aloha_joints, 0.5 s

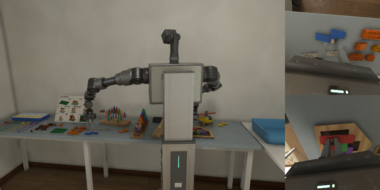R joints 71 28 -118 129 -70 -36 99, 297 -209 819, 0 0 -100, 100 -2 0, 13. L joints 59 71 -94 55 -57 10 59, 374 715 811, 0 0 -100, 32 95 0, 33. Torso joints 813. Base. Camera -1293 215 1450, 98 1 -21, 0 -100 -2
[1.023, 1.239, -1.633, 0.960, -0.988, 0.176, 1.024, 0.30, 1.238, 0.496, -2.061, 2.246, -1.226, -0.633, 1.733, 0.11, 0.813, 0.000, 0.000, 0.000]

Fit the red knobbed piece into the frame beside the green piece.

[1.021, 1.237, -1.633, 0.957, -0.986, 0.178, 1.024, 0.30, 1.217, 0.479, -2.063, 2.227, -1.220, -0.648, 1.706, 0.00, 0.814, 0.000, 0.000, 0.000]
